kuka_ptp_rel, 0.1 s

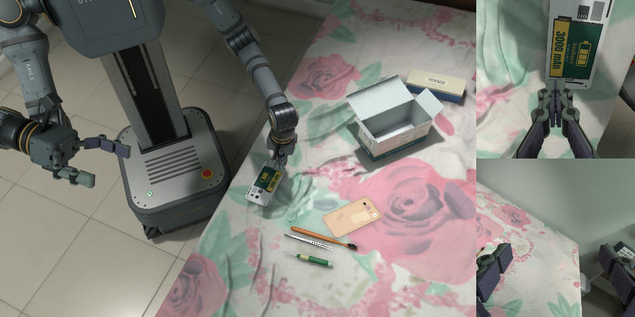R joints 39 4 107 56 -74 -56, 634 -59 560, 63 76 -13, 71 -50 50, 106. L joints 0 23 94 26 -96 143, 414 326 46, -5 -5 -100, -62 -78 7, 0. Torso joints 554. Camera 1153 73 1204, -57 10 -82, 32 94 -11

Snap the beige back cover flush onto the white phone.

L: PTP_REL {A1 -0.56, A2 0.09, A3 0.04, A4 -0.33, A5 1.09, A6 4.44}
L: GRIP(1.2)
